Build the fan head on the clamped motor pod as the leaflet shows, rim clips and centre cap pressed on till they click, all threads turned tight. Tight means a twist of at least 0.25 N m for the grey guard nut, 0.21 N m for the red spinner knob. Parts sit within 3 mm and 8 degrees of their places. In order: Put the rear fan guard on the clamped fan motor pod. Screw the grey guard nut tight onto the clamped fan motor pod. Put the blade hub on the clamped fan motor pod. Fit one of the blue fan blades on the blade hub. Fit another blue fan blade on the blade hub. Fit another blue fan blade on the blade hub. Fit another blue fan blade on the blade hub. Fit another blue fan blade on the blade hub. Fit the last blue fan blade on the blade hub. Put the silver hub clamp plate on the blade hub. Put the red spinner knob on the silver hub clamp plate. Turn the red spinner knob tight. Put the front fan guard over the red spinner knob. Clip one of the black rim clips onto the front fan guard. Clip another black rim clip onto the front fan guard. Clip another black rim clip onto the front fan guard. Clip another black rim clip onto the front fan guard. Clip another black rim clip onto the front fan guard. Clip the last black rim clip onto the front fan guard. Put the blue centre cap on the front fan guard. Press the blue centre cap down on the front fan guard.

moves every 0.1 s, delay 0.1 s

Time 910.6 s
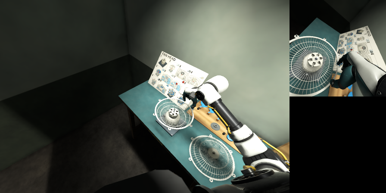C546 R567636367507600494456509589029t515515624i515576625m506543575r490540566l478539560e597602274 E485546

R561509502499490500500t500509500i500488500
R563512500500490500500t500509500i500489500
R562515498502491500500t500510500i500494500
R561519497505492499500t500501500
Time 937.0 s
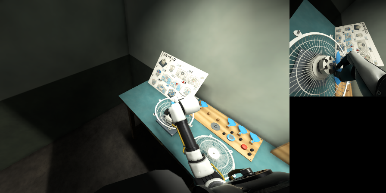C546 R550648363527596507482498598000t514539624i516555626m506544567r490541560l479538555e553633264 E485546

Rt500496500i500504500
Rt500493499i499507499m500500502r500500501l500500501
Rr500499503l500500503
Rt500497500i499504500m500501503r500499504
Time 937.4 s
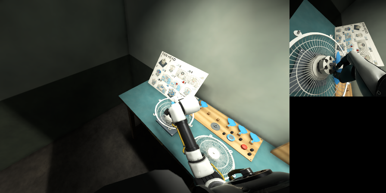C546 R550648363527596507482498598003t514534624i516559625m506544568r490541561l479538555e553633264 E485546

Ri500501500m500500502r500499503l500501503
R499493500500499500500m500500502r500500502l500501502
R500483500m500500502r500500502
R505476503499497502500t501500500m500500502l500500501
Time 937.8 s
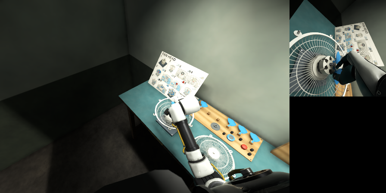C546 R550647363527596507482498598006t514532624i516561625m506544571r490540565l479539559e554633265 E485546

R514477510496492505500m500500502
R526481517494488507500
R537486523493487508500m500500501
R545491526493487507500m500499501
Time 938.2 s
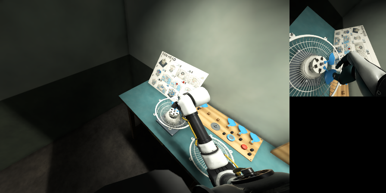C546 R557639367520598504470502595006t515532624i516561625m506544573r490540566l479539559e578620273 E485546

R551496527493488506500
R554504526494488503500
R554513525497488500500
R551523524500488497500
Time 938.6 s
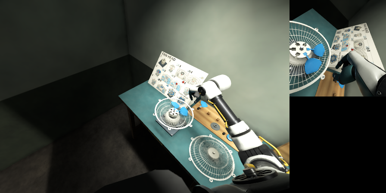C546 R577640378514599498453509588005t515532624i516561625m506543574r490540566l479539559e591605282 E485546

R547531524504489495500
R540537523506490494500
R534541521509492495500
R525541518510494497500
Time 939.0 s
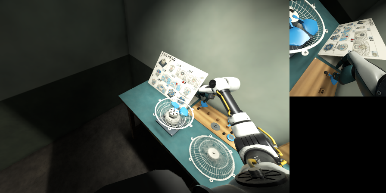C546 R596653388520598505441508580005t515532624i516561625m506543574r490540566l479539559e585604290 E485546

R515533511509496498500
R507523505506497499500
R501512501
R500505499
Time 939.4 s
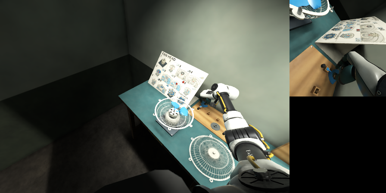C546 R603666393520597515437501577005t515532624i516561625m506543574r490540566l479539559e580604295 E485546

R499500499501500500500
hold
R499498498
hold
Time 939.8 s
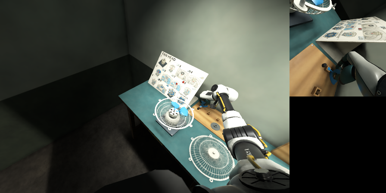C546 R603667393520597516437500577005t515532624i516561625m506543574r490540566l479539559e580604295 E485546

hold
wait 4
R499497498
hold
R499497497
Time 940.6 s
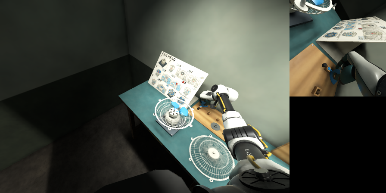C546 R603667393520597516437500577005t515532624i516561625m506543574r490540566l479539559e581604295 E485546

hold
hold
R499499499
R499503498
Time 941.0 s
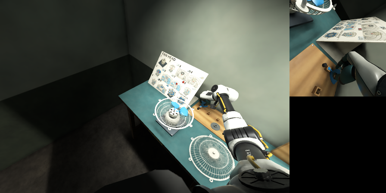C546 R603667393520597516437500577005t515532624i516561625m506543574r490540566l479539559e581604295 E485546

R499507498
R499508498
R499508499
R498506498
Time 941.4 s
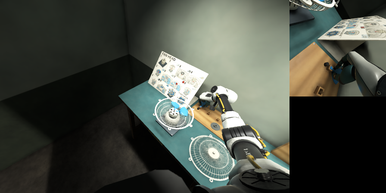C546 R603671392520597516437500577005t515532624i516561625m506543574r490540566l479539559e579604296 E485546

R498504498
R499501498
hold
hold
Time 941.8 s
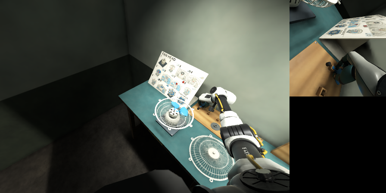C546 R603673392520597516437500577005t515532624i516561625m506543574r490540566l479539559e578604297 E485546

Rt500505500i500496500
hold
Rt500505500i500496500
Rt500505500i501496500
Rt500504500i501496500
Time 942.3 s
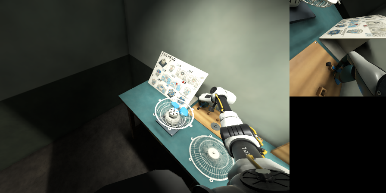C546 R603673392520597516437500577000t515537624i516557625m506543574r490540566l479539559e578604297 E485546

Rt500504500i501495500
Rt500502499i500499499
Rt500506498i500495498m500500499r500500499l500501499
Rt500507497i500494497m500500497r500500497l501500497
